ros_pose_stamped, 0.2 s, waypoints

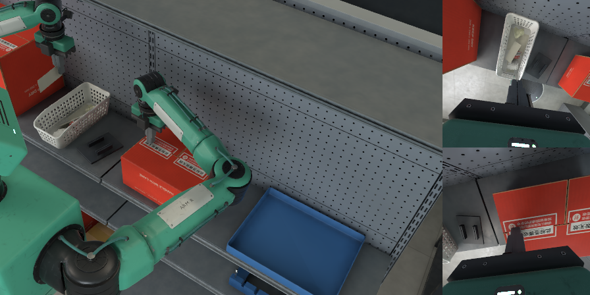R 593 20 137, 0 1 -100, -1 -100 -1, 0. L 561 346 273, 0 0 -100, 11 -99 0, 0. Base. Camera -235 -654 1182, 63 32 -71, 53 -84 9
right_pose: {position: {x: 0.5933, y: 0.0198, z: 0.1374}, orientation: {x: -1.000, y: 0.007, z: 0.000, w: 0.005}}
right_gripper: {position: 0.0000}
left_pose: {position: {x: 0.5608, y: 0.3456, z: 0.2727}, orientation: {x: -0.999, y: -0.054, z: 0.001, w: 0.000}}
left_gripper: {position: 0.0000}
base: {forward: 0.0000, left: 0.0000, turn_left: 0.000}

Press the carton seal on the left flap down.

right_pose: {position: {x: 0.5930, y: 0.0180, z: 0.1345}, orientation: {x: -1.000, y: 0.007, z: 0.001, w: 0.006}}
left_pose: {position: {x: 0.5609, y: 0.3440, z: 0.2729}, orientation: {x: -0.999, y: -0.054, z: 0.001, w: 0.001}}
